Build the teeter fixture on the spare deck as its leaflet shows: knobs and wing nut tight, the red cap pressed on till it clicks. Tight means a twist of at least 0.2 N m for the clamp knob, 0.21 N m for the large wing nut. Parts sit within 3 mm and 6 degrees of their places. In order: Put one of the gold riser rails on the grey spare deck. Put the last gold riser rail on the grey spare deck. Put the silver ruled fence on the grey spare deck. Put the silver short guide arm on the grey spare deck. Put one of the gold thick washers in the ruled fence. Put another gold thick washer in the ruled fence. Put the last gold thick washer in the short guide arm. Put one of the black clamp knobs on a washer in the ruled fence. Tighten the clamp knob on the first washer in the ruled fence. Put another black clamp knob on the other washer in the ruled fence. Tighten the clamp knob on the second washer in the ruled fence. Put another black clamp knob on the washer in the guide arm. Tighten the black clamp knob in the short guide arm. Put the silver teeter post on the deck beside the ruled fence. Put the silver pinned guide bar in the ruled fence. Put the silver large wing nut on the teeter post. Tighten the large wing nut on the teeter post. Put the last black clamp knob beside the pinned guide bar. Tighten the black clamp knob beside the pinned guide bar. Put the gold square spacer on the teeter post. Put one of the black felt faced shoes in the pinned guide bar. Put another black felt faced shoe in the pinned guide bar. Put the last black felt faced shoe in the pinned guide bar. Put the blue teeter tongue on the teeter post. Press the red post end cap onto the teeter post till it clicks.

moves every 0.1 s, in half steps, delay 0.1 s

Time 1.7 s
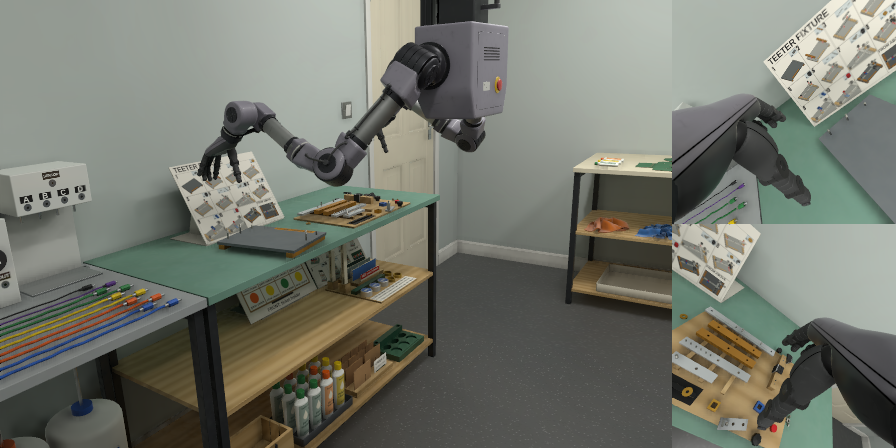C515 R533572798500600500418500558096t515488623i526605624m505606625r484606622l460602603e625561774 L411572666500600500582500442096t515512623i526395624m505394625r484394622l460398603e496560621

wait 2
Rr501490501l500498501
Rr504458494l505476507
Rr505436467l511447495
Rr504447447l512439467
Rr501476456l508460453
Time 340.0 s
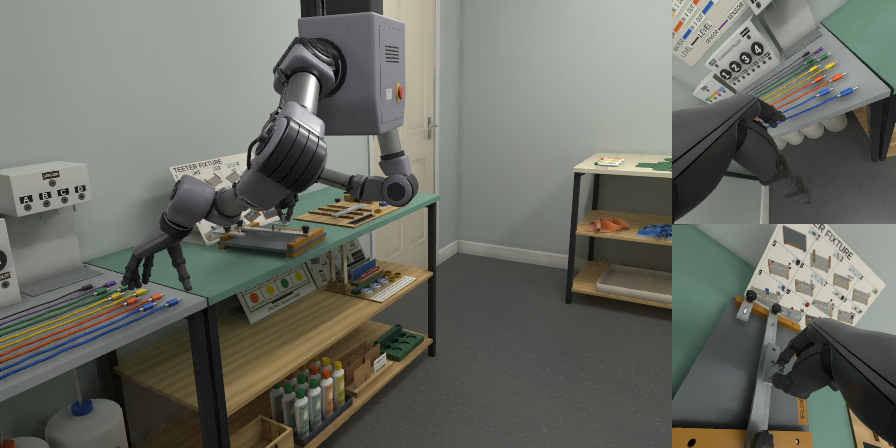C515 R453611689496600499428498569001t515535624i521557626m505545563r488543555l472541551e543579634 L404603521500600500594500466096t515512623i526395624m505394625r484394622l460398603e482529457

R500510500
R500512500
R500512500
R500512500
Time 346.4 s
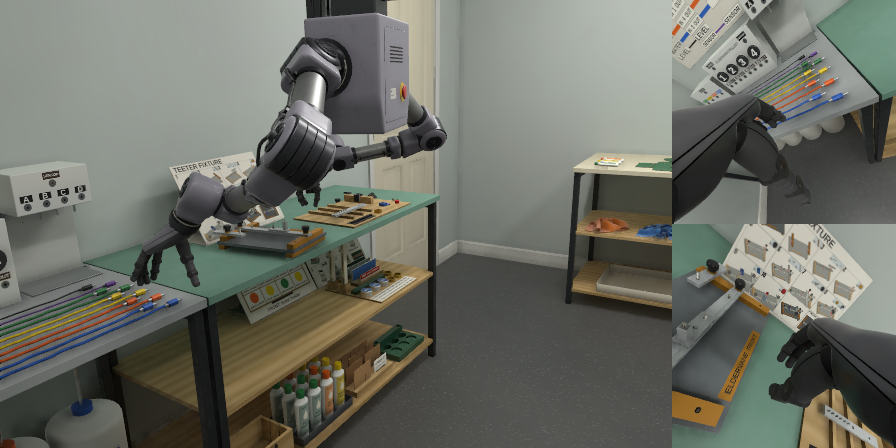C515 R473606720500600501418499557033t515522624i523571626m505570625r489540566l473537559e575547699 L408603528500600500594500466096t515512623i526395624m505394625r484394622l460398603e486529464

B491444499
B491439499
B491435500
B491434500
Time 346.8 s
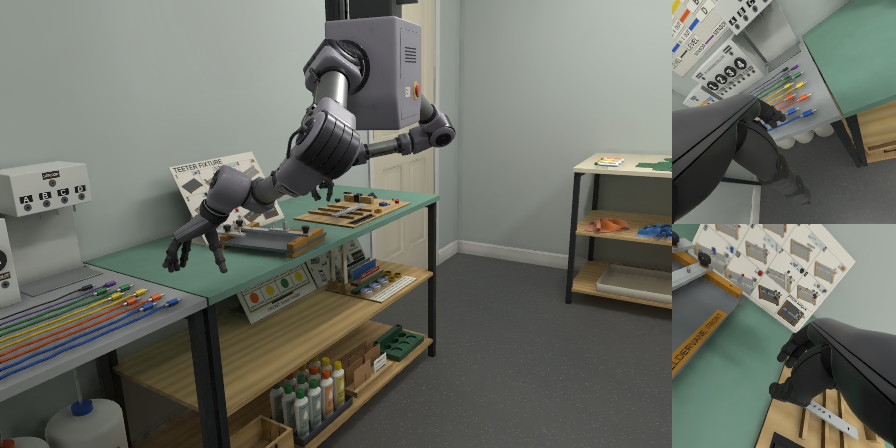C515 R485606741500600501418499557032t515523624i523571626m505570625r489540566l473537559e586547720 L420603550500600500594500466096t515512623i526395624m505394625r484394622l460398603e497529486

B490434500
B490434499
B491437499
B491442500
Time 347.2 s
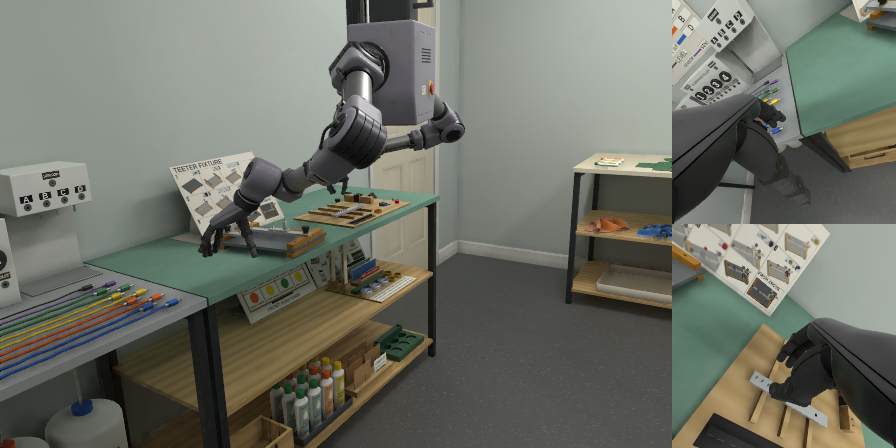C515 R499606767500600501418500557032t515523624i523571626m505570625r489540566l473537559e600547745 L433603576500600500594500466096t515512623i526395624m505394625r484394622l460398603e511529511

B492450500
B494458500
B495467499
B497476500
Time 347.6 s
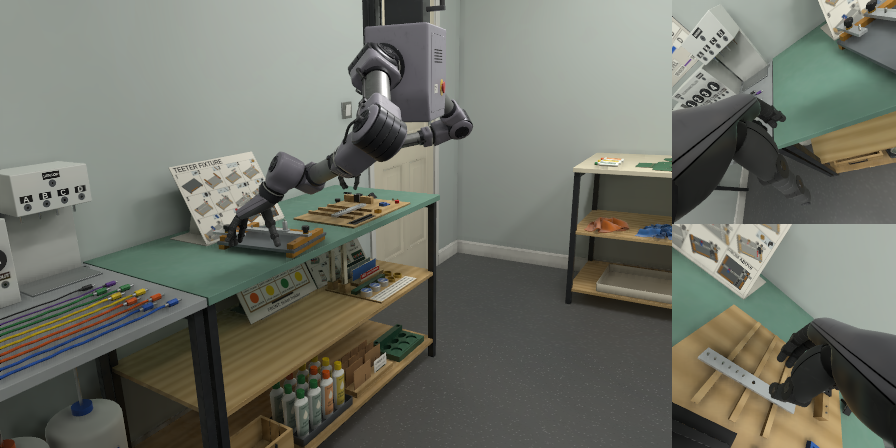C515 R510606787500600501418500557032t515523624i523571626m505570625r489540566l473537559e611547765 L444603596500600500594500466096t515512623i526395624m505394625r484394622l460398603e522529531

B498487500
hold
hold
hold
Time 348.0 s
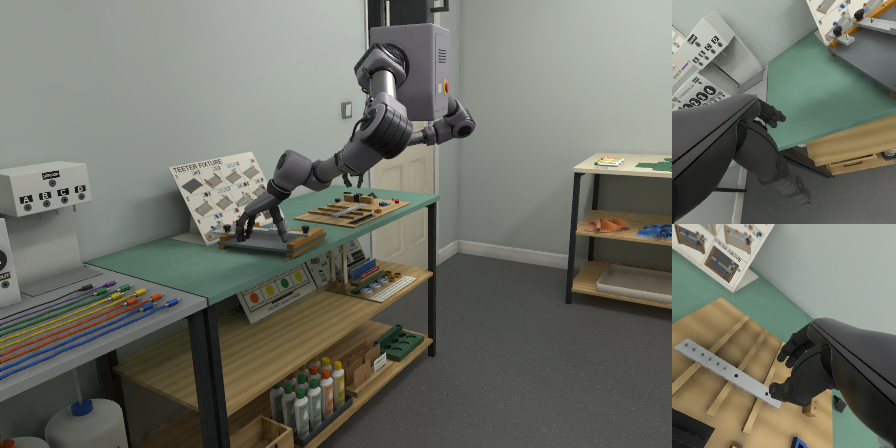C515 R513606793500600501418499557032t515523624i523571626m505570625r489540566l473537559e614547771 L448603602500600500594500466096t515512623i526395624m505394625r484394622l460398603e525529537

hold
hold
hold
R498530495
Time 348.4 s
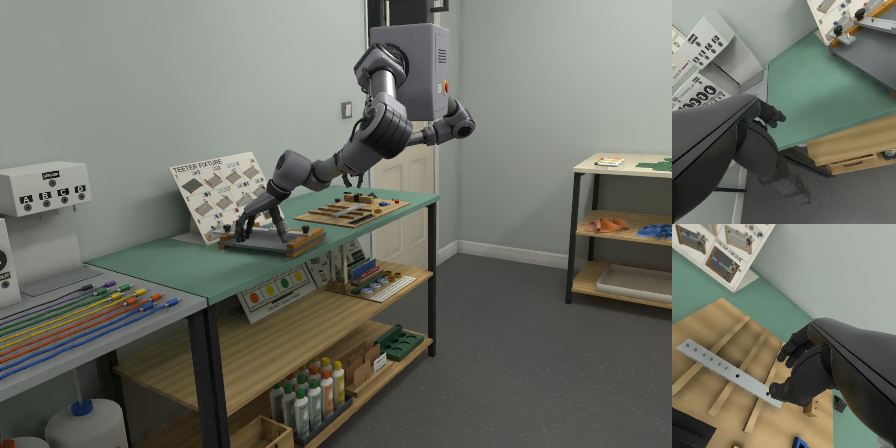C515 R513606793500600501418499557032t515523624i523571626m505570625r489540566l473537559e614547771 L447603602500600500594500466096t515512623i526395624m505394625r484394622l460398603e525529537

R494560489
R492574479
R494568484
R497556492
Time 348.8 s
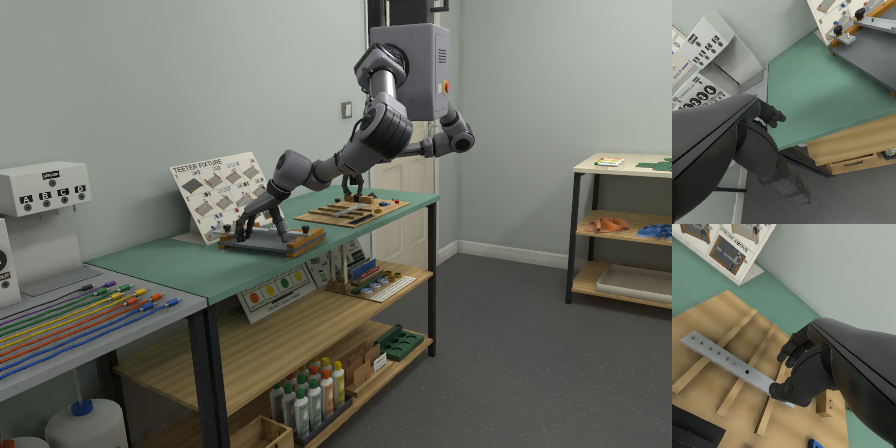C515 R512616791500600501418500557032t515523624i523571626m505570625r489540566l473537559e611561756 L447603601500600500594500466096t515512623i526395624m505394625r484394622l460398603e525529537

R498548495
R499536497
R501526498
R502514501
